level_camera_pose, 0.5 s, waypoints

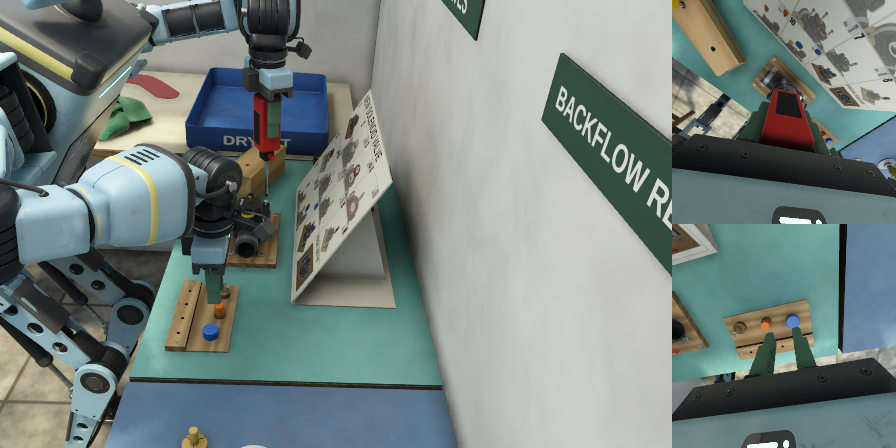R -148 612 732, 0 100 0, 4 0 -100, 24. L -97 455 1039, 0 100 0, 51 0 -86, 42. Base. Camera 703, 4 54 84, 100 -8 0
R463653433500600500504500400024 L476614510500600500551500414042 B500500500

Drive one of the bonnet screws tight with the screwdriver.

L476616510500600500551500414032
